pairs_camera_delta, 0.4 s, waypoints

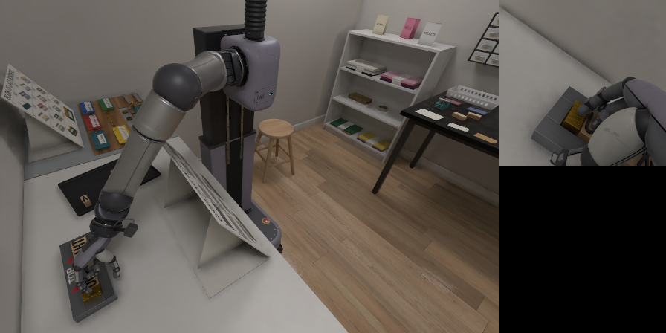R -346 269 551, 19 92 35, -78 35 -51, 29, tips 12 10 104, 13 68 105, 5 36 62, -8 34 55. Base. Camera 1416, 4 -78 -63

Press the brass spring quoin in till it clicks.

position x=+0 y=+6 z=+5 rotation rx=+0.4 ry=+0.7 rz=+0.0 grip=-1 thumb thumb_x=+0 thumb_y=+0 thumb_z=+0 index index_x=+0 index_y=+0 index_z=+0 middle middle_x=+0 middle_y=+0 middle_z=-1 ring ring_x=+0 ring_y=+0 ring_z=+0 | base forward=+0 left=+0 turn_left=+0.0
